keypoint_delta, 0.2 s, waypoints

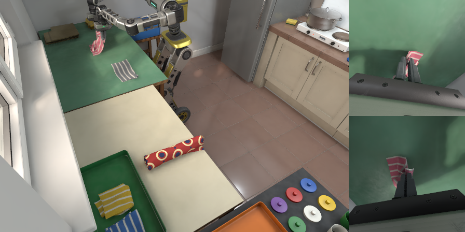R -609 785 1722, -7 100 -5, 87 9 48, 3. L -524 788 1573, -17 98 4, -78 -11 -61, 7. Base. Camera 919, 0 72 70, 100 0 0

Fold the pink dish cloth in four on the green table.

R481450460494499498502501502 L484451457495497490489499482 B500500499
